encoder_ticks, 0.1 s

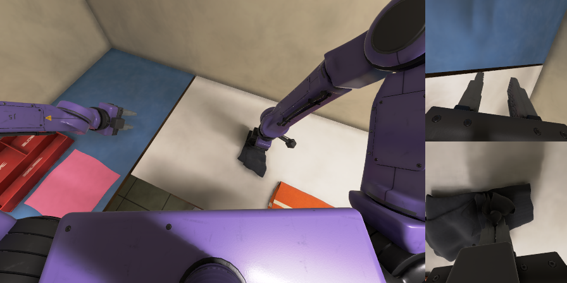R joints 127 4 11 119 -75 -16 14, 416 -200 806, 11 -3 -99, 93 -34 11, 6. L joints 155 46 -9 128 -135 -8 -14, 473 303 919, 52 -25 -82, 74 -35 58, 42. Torso joints 765. Base. Camera 112 0 1460, 44 -1 -90, -2 -100 0
3497,2096,2172,3405,1198,1870,2211,6,3817,2568,1951,3509,515,1956,1883,42,765,0,0,2048

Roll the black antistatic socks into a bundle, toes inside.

3492,2096,2171,3403,1197,1870,2210,1,3817,2567,1951,3508,516,1957,1883,42,765,0,0,2048
